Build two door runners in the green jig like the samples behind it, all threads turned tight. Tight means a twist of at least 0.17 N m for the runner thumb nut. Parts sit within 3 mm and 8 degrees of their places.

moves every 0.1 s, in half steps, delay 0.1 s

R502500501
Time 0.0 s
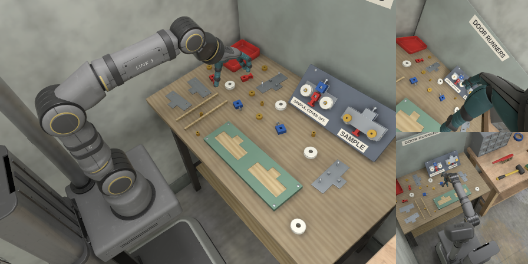C550 R501637409500600500585500552080t513490603i518589604m503590605e412599356

Rm500499500
Ri498500500m500484499
Ri496500500m500463488
Ri496500500m501453468
Ri497500500m502465463
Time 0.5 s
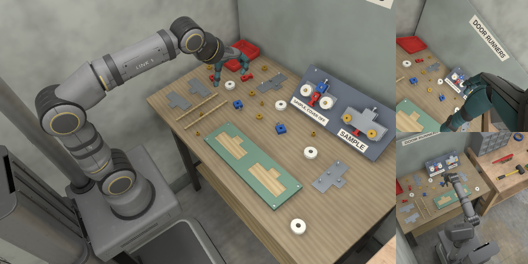C550 R501637410500600500585500552072t513490603i515589604m503561599e412599356

Rm501485474
hold
Rm500499494
hold
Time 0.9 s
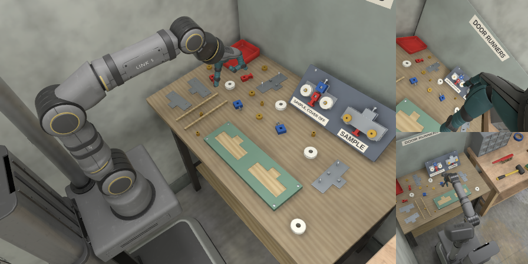C550 R501637410500600500585500552060t513490603i513589604m505537566e412599356

B503503501
B512511505
B524522509
R504502507 B534532513
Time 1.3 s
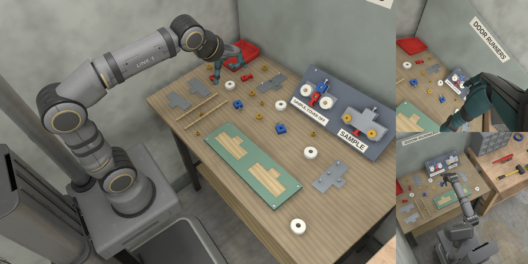C550 R501636413500600500585500553060t513489603i513589604m505536563e412599358

B539537515
B540538516
B537535514
B530528511
